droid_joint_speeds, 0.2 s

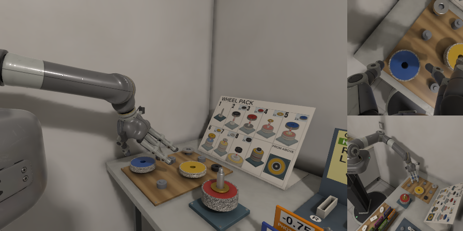R joints -64 93 -75 113 98 71 17, 654 48 71, 41 -6 -91, -7 -100 3, 109, tips 0 -67 176, 30 124 157, 0 65 178, -30 125 157. Torso joints 915. Base. Camera 10 -256 374, 94 26 -21, 27 -96 1

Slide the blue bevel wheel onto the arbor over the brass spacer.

[0.00, 0.07, 0.01, -0.02, 0.05, 0.02, 0.00, 0.28, 0.000, 0.000, 0.000, 0.000, 0.000, 0.000, 0.000, 0.000, 0.000, 0.000, 0.000, 0.000, -0.015, 0.000, 0.000, 0.00]
